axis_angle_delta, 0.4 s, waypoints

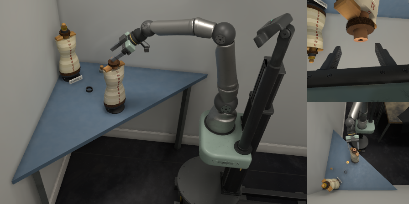R 620 -110 365, 75 14 -65, -21 98 -4, 73. Base. Camera 352 1249 1364, 3 -72 -69, -99 -9 6

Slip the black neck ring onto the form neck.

position: 3.2 -5.4 2.1; rotation: -0.72 -0.02 0.69 24.5; gripper: 7.0
base: 0.0 0.0 0.0
